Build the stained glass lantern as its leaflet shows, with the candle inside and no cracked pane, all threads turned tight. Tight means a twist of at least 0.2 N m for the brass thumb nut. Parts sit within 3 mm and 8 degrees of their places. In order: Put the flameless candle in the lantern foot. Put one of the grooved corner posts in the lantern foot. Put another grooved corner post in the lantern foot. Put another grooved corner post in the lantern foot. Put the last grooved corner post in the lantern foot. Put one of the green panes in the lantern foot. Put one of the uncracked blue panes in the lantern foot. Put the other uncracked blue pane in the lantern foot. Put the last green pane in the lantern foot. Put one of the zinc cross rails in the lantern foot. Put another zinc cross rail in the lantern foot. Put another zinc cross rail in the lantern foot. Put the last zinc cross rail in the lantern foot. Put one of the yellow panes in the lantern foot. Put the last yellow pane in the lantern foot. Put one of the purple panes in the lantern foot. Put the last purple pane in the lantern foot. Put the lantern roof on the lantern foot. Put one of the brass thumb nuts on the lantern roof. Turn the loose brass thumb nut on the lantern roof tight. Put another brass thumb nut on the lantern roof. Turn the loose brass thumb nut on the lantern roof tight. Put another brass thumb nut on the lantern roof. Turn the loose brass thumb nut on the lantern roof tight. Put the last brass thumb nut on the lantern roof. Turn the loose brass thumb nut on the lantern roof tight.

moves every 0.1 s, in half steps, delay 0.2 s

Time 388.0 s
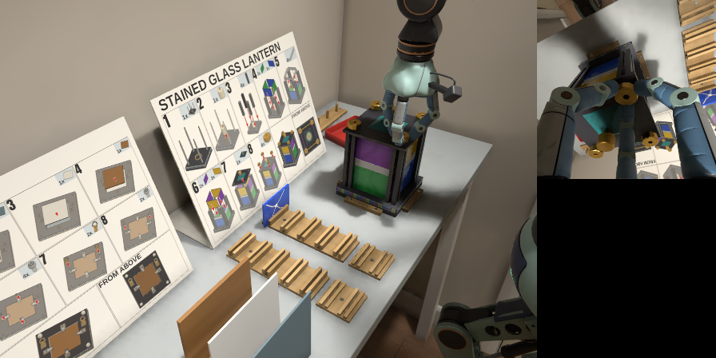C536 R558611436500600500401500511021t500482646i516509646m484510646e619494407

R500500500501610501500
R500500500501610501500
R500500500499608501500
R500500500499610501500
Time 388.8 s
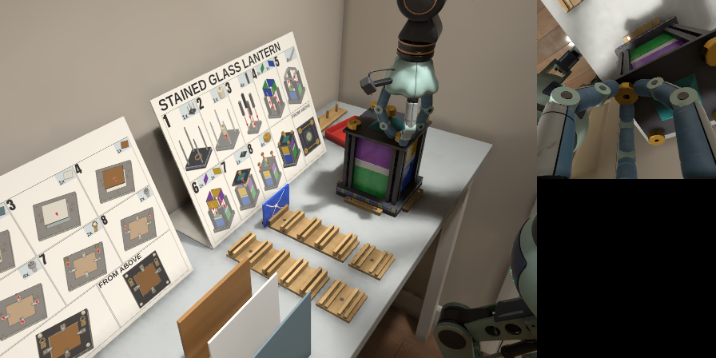C536 R558611436500600500521500598021t500482646i516509646m484510646e619494407

R500500500500610500500
R501500499500610500500
R501500499500610500500
R500500500501604499500t500510495i487493493m512491493
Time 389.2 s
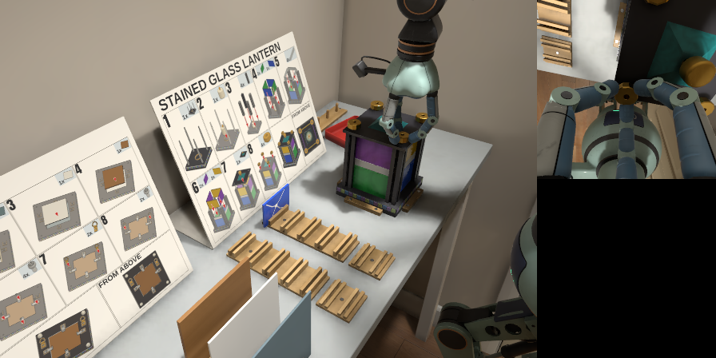C536 R558611436500600500587500550021t500482646i516509646m484509646e619494407

R499500499501578499500t500504498i495498498m504497498
R499500499500538500500t500499500i501501500m499501500
R500500500500472500500t500497500i502502500m497501500
R500500500500414500500t500496500i503502500m496501500
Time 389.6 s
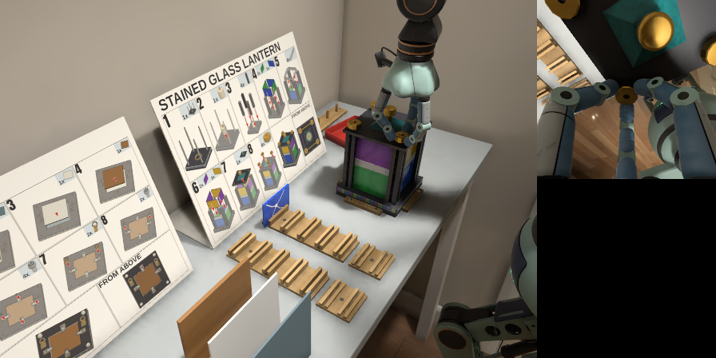C536 R558611436500600500599500486022t500481646i517509646m484510646e619494407

R500500500500388500500
R500500500500386500500t500499500
R500500500500386500500t500499500i502501500m499501500
R500500500500386500500m499501500
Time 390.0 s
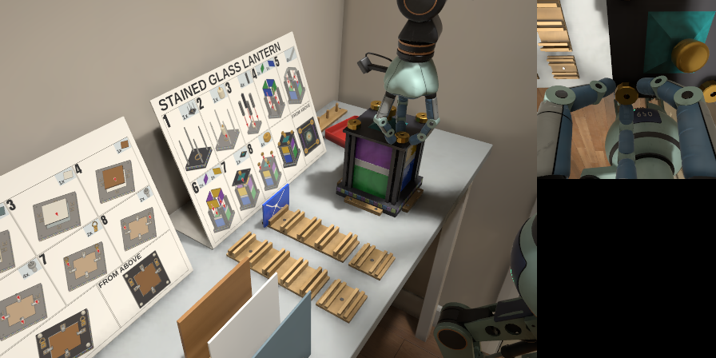C536 R558611436500600500588500547029t500477646i519511646m480511646e619494407

R500500500500386500500t500499500
R500500500500386500500
R500500500499384499500
R500500500499386499500
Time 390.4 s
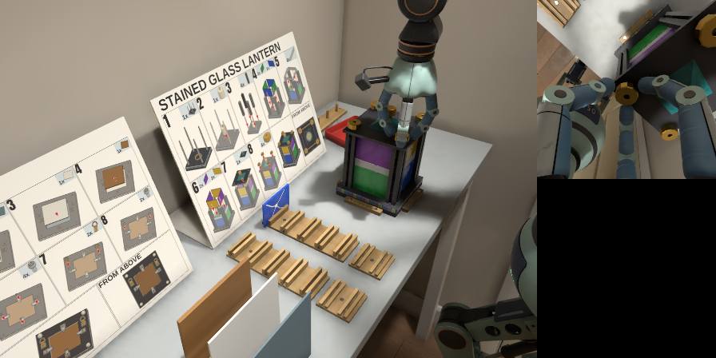C536 R558611436500600500521500598032t500476646i521512646m479512646e619494407

R500500500500386500500
R500500500500384500500
R500500500500386500500
R500500500500388500500
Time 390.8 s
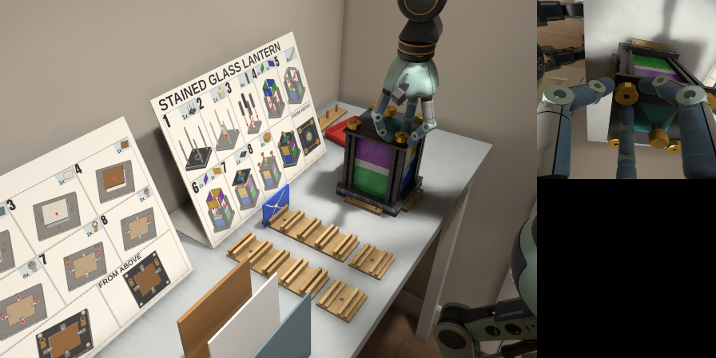C536 R558611436500600500438500579032t500476646i521512646m479512646e619494407

R500500500500386500500
R500500500499386499500
R500500500500384497500
R500500500500386500500
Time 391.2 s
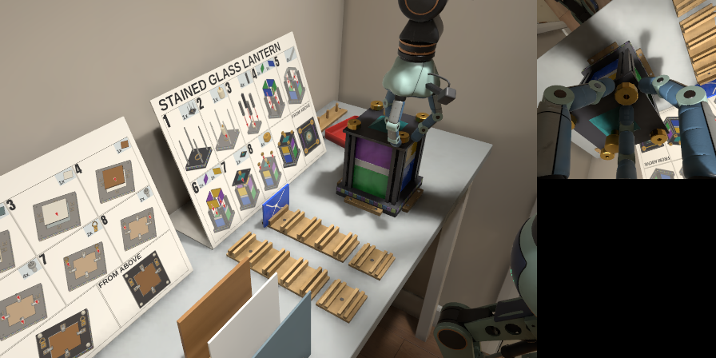C536 R558611436499600500400499503032t500476646i521512646m479512646e619494407

R500500500500384500500
R500500500500384500500
R500500500500386500500
R500500500500386500500
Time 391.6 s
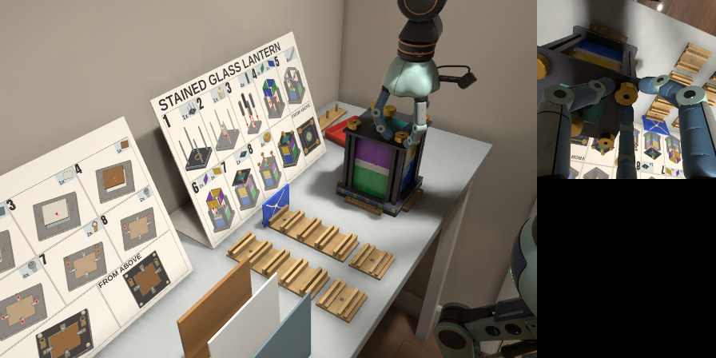C536 R558611436500600500433500426032t500476646i521512646m479512646e619494407

R500500500500386500500
R500500500500384500500
R500500500500384500500
R500500500500392500500t500504500i496498500m504498500
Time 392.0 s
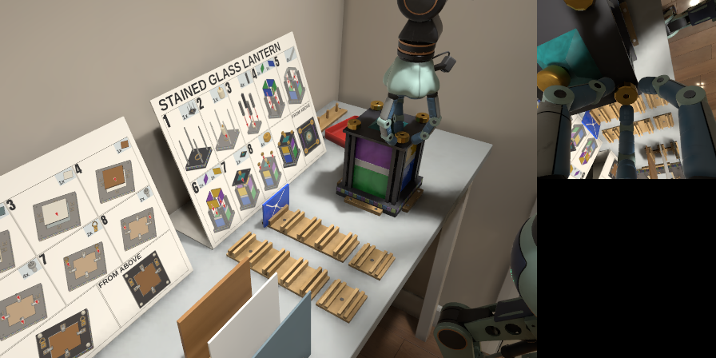C536 R558611436500600500514500401032t500476646i521512646m479512646e619494407

R500500500500422500500
R500500500500452500500m504497500
R500500500500480500500t500504500i496498500m504497500
Rt500499500i496498500m504497500
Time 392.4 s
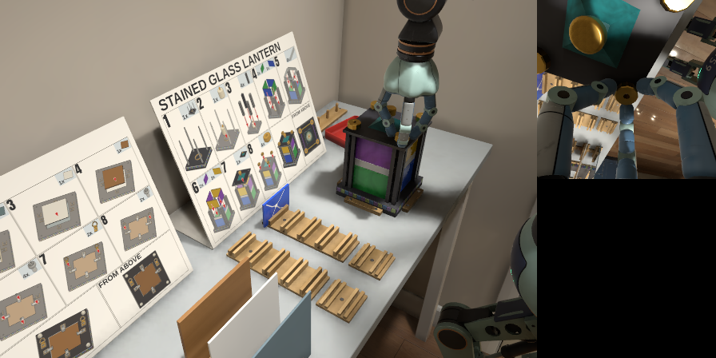C536 R558611436500600500574500432026t500479646i518510646m482511647e619494407

Rt500501500i497498499m503498499
Rt500507497i491494495m510495495
R500500500500508500500t500513494i485491491m516491491
R500500500500548500500t500514494i483490490m517491490
R500500500500592500500t500513494i484491491
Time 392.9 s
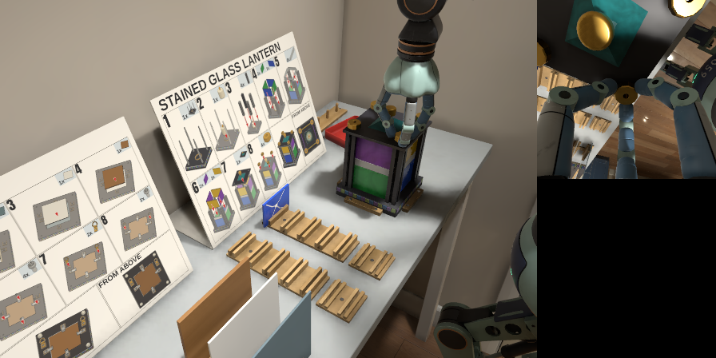C536 R558611436500600500577500436023t500480646i517509647m484509647e619494407

R500498500501610501500
R500498500500612500500m516490491
R500498500500614500500
R501498501500616500500
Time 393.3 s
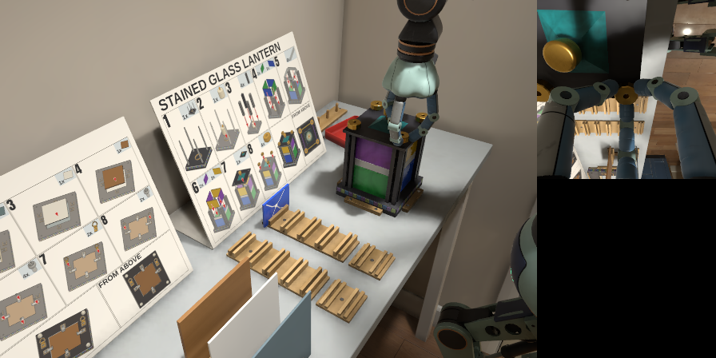C536 R558611436500600500530500405021t500481646i516509646m485509646e619494407

R501498501500614500500
R500498500500614500500
R500498500500616500500
R500498500500614500500
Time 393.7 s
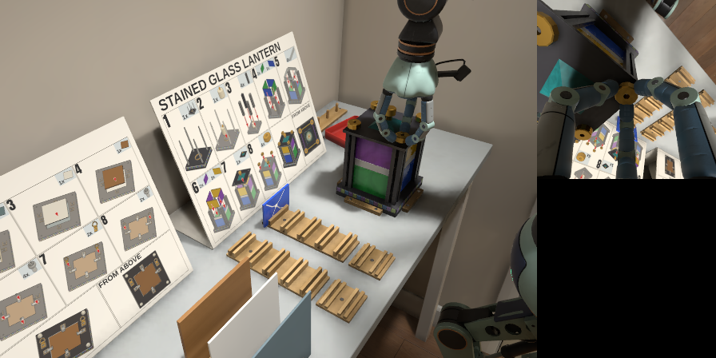C536 R558611436500600500447500415021t500481646i516509646m485509646e619494407

R500498500500614500500
R500498500500614500500
R500498500500614500500
R500498500500614500500
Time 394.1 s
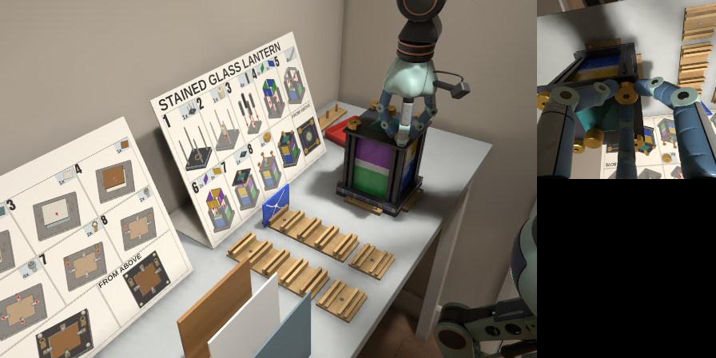C536 R558611436500600500401500487021t500481646i516509646m485509646e619494407

R500498500501614501500
R500498500501616501500i483492491m515489490
R500498500500614500500
R500498500500616500500
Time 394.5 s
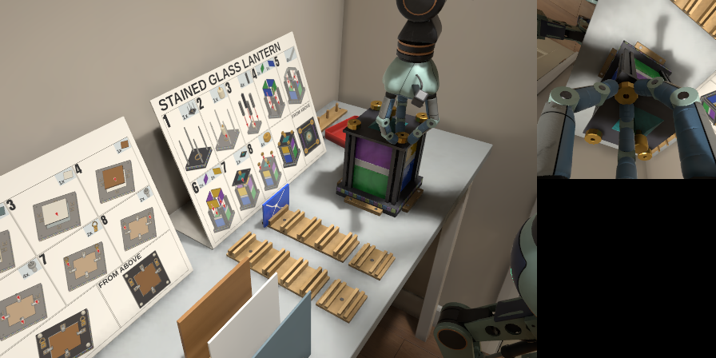C536 R558611436500600500426500568021t500481646i516509646m485509646e619494407

R500498500500614500500
R500498500501616501500
R500498500501616501500
R500498500500614500500
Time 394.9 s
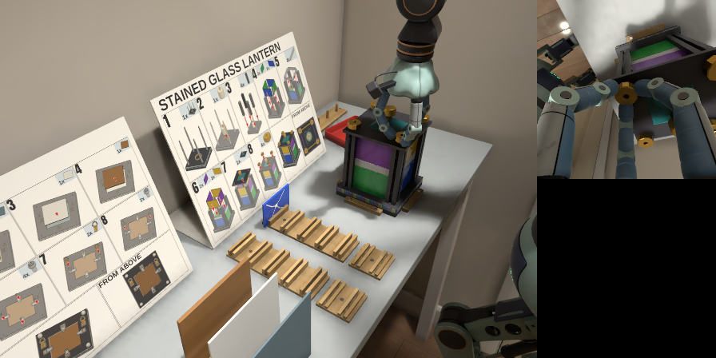C536 R558611436500600500503500600021t500481646i516509646m484508646e619494407

R500498500500614500500
R500498500501614501500
R500498500501616501500
R500498500500610500500t500509496i489493494m513493493
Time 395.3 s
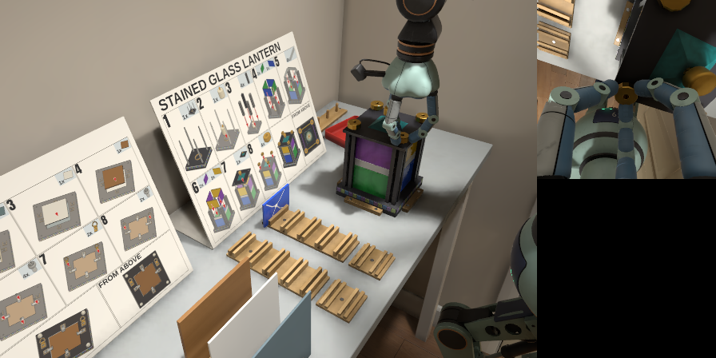C536 R558611436500600500579500561021t500481646i515509646m484508646e619494407

R500498500500582500500t500503499i496497498m504498498
R500498500500540500500t500499500i501501500m499500500
R500498500500472500500t500497500i502502500m497501500
R500500500500414500500t500496500i503502500m497501500
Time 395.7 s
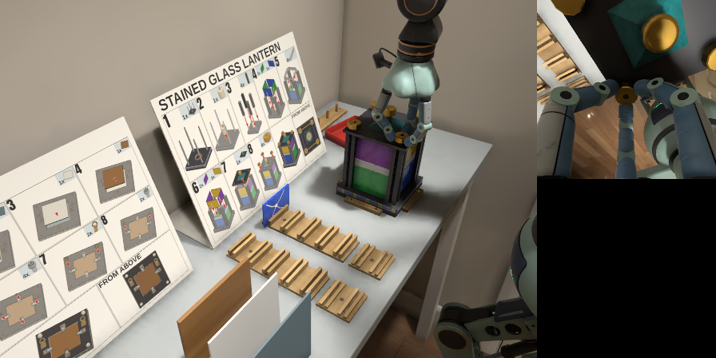C536 R558611436500600500599500489022t500481646i516509646m483509646e619494407

R500500500500390500500
R500500500500386500500t500499500
R500500500500384500500i502501500m499501500
R500500500500386500500t500499500m499502500
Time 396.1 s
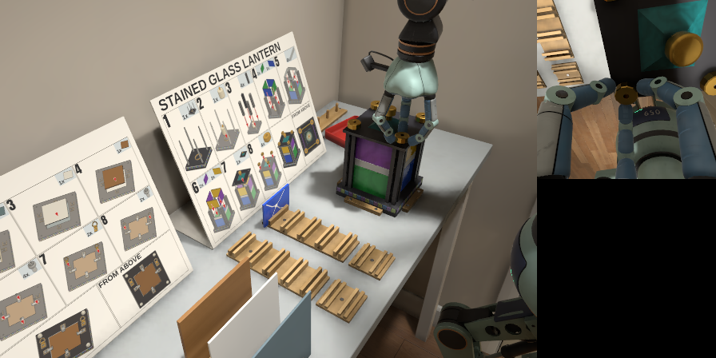C536 R558611436500600500593500537029t500477646i519511646m480510646e619494407

R500500500500386500500
R500500500500386500500i501500500
R500500500499386499500
R500500500499386499500
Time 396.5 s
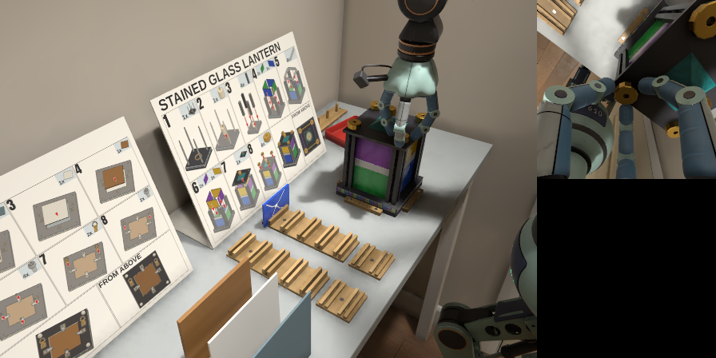C536 R558611436499600500531500595032t500476646i520512646m479512646e619494407

R500500500500386500500
R500500500500384500500
R500500500500384500500
R500500500500388500500
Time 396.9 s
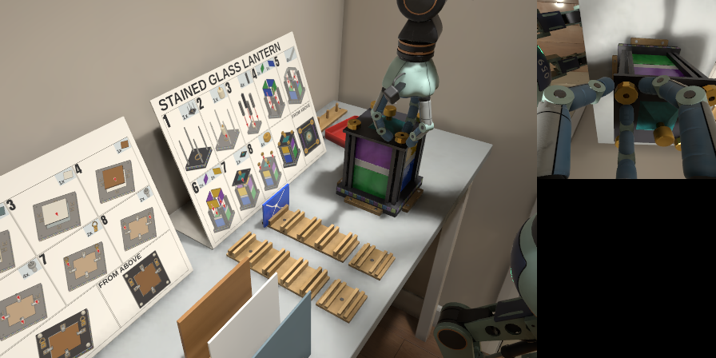C536 R558611436500600500448500585032t500476646i521512646m479512647e619494407

R500500500500384500500
R500500500500386500500
R500500500500386500500
R500500500500388500500
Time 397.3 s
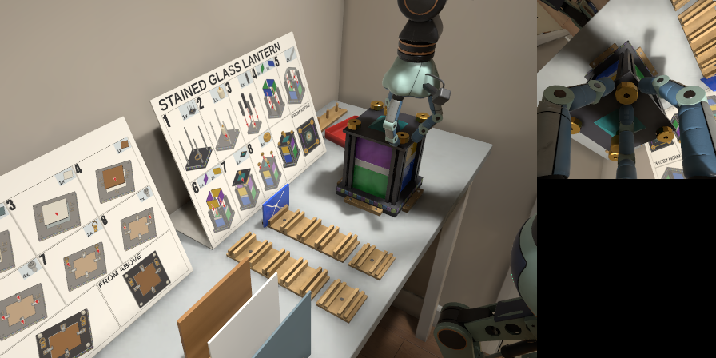C536 R558611436500600500401500514032t500476646i521512646m479512647e619494407

R500500500501384499500
R500500500501386499500
R500500500500386500500
R500500500500384500500
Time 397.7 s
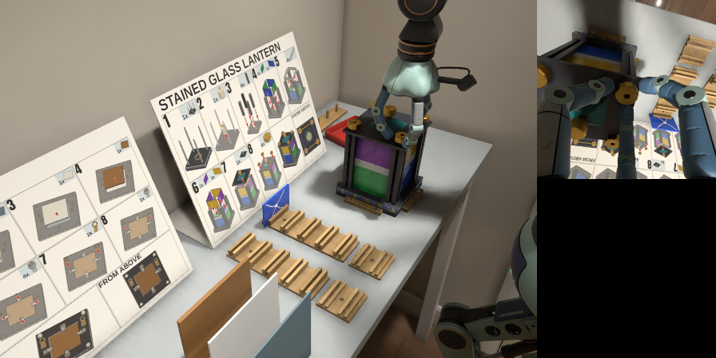C536 R558611436500600500425500434032t500476646i521512646m479512647e619494407

R500500500500384500500
R500500500500384500500
R500500500500386500500
R500500500500390500500t500504500i496498500m504497500
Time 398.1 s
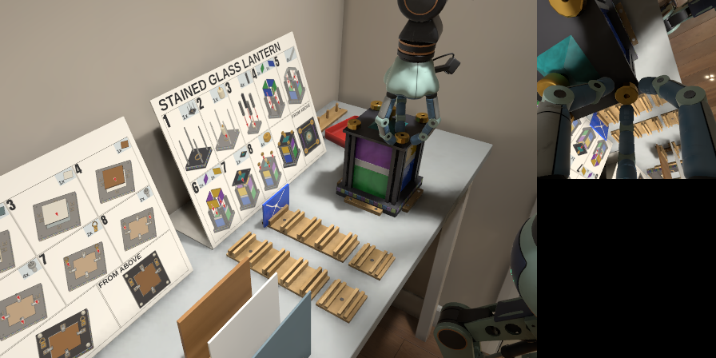C536 R558611436500600500503500400032t500476646i521512646m479512647e619494407

R500500500500420500500
R500500500500454500500t500504500i496498500
R500500500500480500500t500504500i496498500m505498500
Rt500504500i496497500m501500500
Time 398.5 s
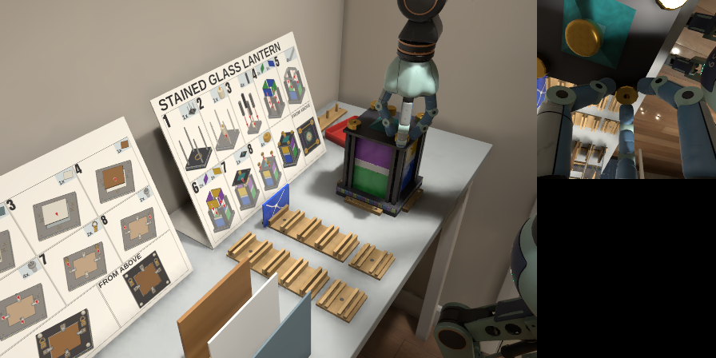C536 R558611436500600500571500430027t500478646i519511646m481511647e619494407

R500500500500500500500t500501500i497498499m504499499
Rt500506497i491494495m510494495
R500500500500508500500t500509495i487492492m514492492
R500500500500548500500i488493493
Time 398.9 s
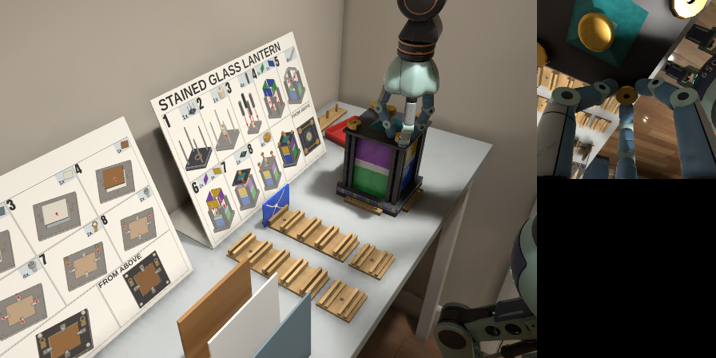C536 R558611436500600500577500437024t500480647i517510647m482510647e619494407

R500500500500592500500m512493493
R500500500500610500500t500509496i488494494m513493494
R500500500500614500500t500511495i486493492m514492492
R500498500500614500500t500512494i484492491m516491491
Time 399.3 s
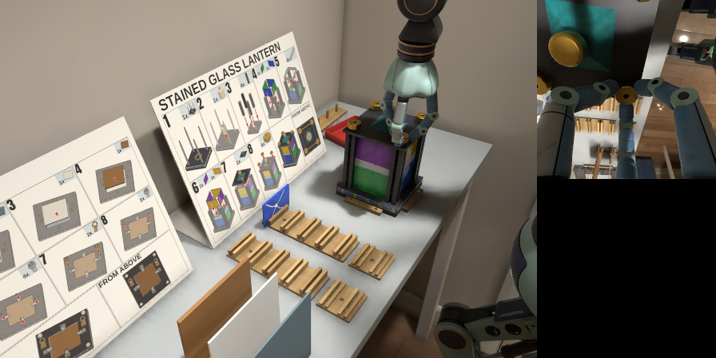C536 R558611436500600500541500409021t500481646i516509646m484509646e619494407

R500498500500616500500m517490490
R500500500500614500500i484491491
R500500500500614500500
R500498500500616500500
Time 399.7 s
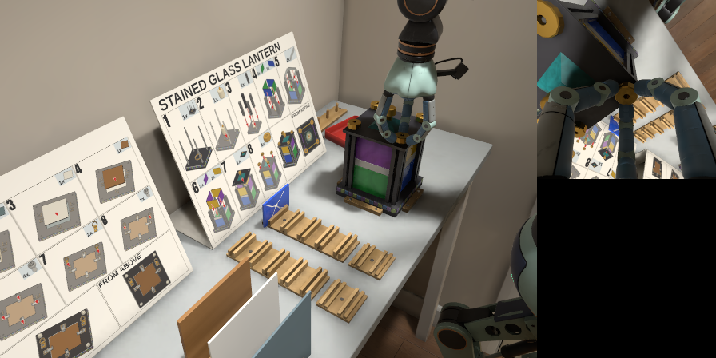C536 R558611436500600500456500410021t500482646i516509646m484509646e619494407

R500498500500614500500
R500498500500614500500
R500498500500616500500
R500500500500616500500
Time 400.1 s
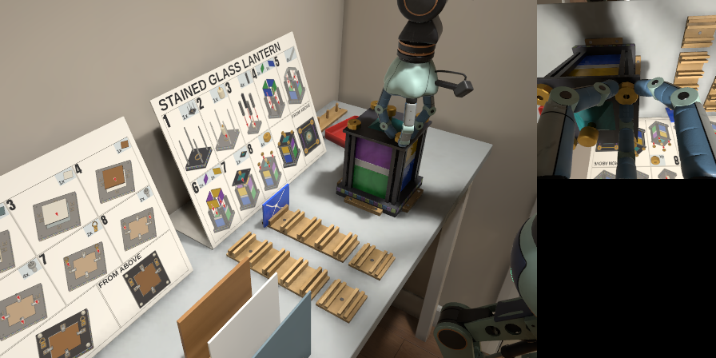C536 R558612436500600500403500476021t500482646i516509646m484509646e619494407

R500500500500616500500
R500498500500616500500
R500498500500614500500
R500498500501614501500
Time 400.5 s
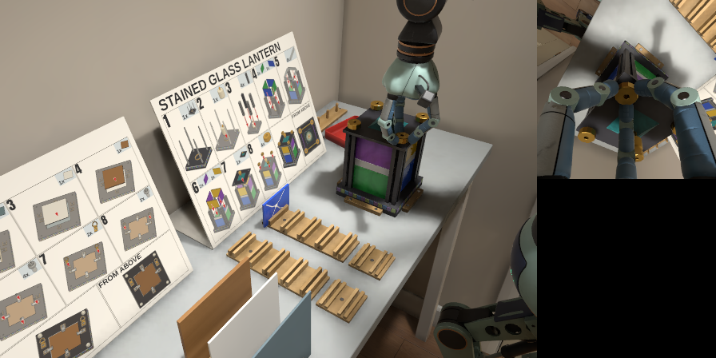C536 R558612436500600500420500560021t500481646i516509646m484509646e619494407

R500498500501614501500
R500500500500612500500i483492491m516490491
R500500500500614500500
R500498500500614500500
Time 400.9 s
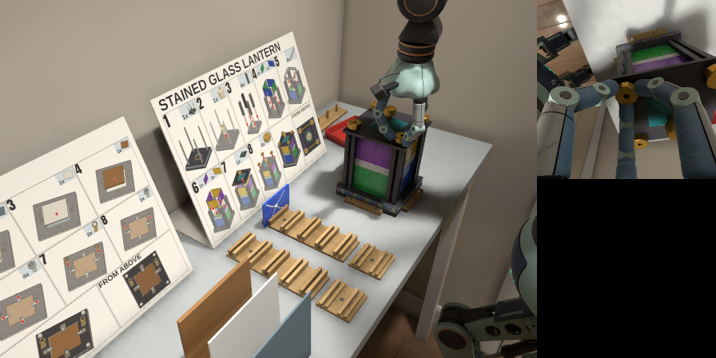C536 R558612436500600500494500600021t500481646i516509646m484509646e619494407

R500498500501614501500
R500498500501616501500
R500498500500614500500
R500500500500614500500
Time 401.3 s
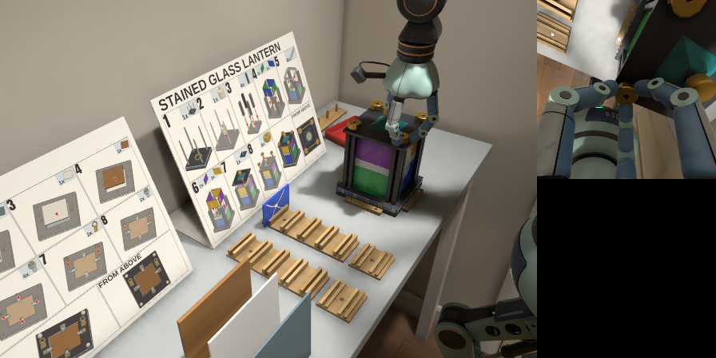C536 R558612436500600500565500576021t500481646i515509646m484508646e619494407

R500500500500608500500t500509496i488493493m513492493
R500498500500578500500t500503499i496498498m505497498
R500498500500540500500t500499500i501500500m499501500
R500500500500474500500t500497500i503502500m497502500
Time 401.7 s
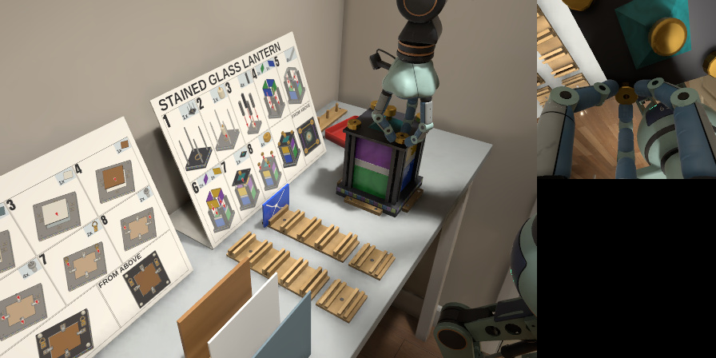C536 R558612436500600500600500495021t500481646i516509646m483508646e619494407

R500500500500416500500t500497500
R500500500500390500500
R500500500500384500500
R500500500500384500500t500499500i502501500m498501500
